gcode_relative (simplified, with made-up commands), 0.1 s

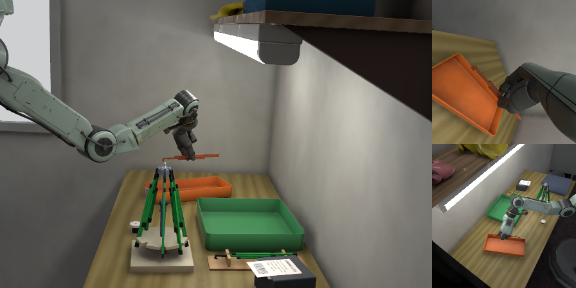R 172 751 161, 20 37 -91, -88 48 0, 1, tips 19 45 149, 31 65 150, 8 66 150, -14 52 67. Base. Camera 1288 -679 634, -56 80 -23, 81 59 6

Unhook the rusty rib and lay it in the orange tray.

G91 G1 X-2.4 Y1.5 Z-12.2 A0.0 B0.0 C0.2 S0.3
